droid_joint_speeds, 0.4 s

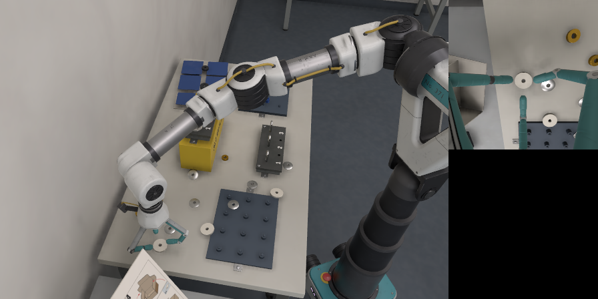R joints 75 17 -94 35 -92 73 -11, 699 -149 9, 0 0 -100, -87 -50 0, 45, tips 0 -29 167, 25 14 167, -25 14 167. Torso joints 480. Base. Camera 743 461 1063, -25 -63 -74, -94 35 2

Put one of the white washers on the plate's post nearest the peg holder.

[-0.04, -0.03, 0.00, -0.06, 0.00, -0.04, -0.03, 0.74, 0.000, 0.000, 0.000, 0.000, 0.000, 0.000, 0.000, 0.000, 0.000, 0.000, 0.000, 0.000, 0.000]
